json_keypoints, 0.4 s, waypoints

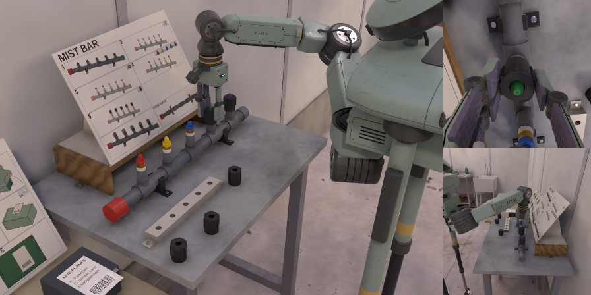R 664 -38 121, 0 0 -100, -99 12 0, 35. Base. Camera -69 1019 798, 47 -71 -53, -83 -55 0
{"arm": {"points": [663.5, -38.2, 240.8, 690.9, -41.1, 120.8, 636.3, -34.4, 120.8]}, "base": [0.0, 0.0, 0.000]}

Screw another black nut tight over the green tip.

{"arm": {"points": [663.3, -38.0, 240.8, 676.5, -58.8, 120.8, 650.7, -16.8, 120.8]}, "base": [0.0, 0.1, 0.000]}
